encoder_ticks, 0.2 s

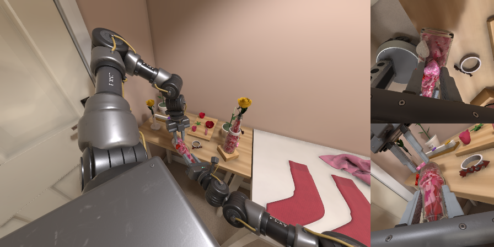R joints 62 -16 -116 85 20 -23 -88, 335 362 51, 13 98 -16, 89 -19 -42, 36. L joints -25 118 3 126 -51 14 35, 346 459 86, -3 -15 -99, 98 -20 0, 28. Torso joints 621. Base. Head 54 39. Camera 101 70 568, 46 63 -63, 81 -59 0
2759,1866,731,3020,2271,1792,1050,36,1762,3389,2084,3487,1469,2205,2447,28,621,0,0,2048,2662,2493

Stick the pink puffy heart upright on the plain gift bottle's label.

2758,1867,731,3020,2273,1792,1049,27,1753,3387,2086,3486,1473,2198,2447,25,621,0,0,2048,2662,2493
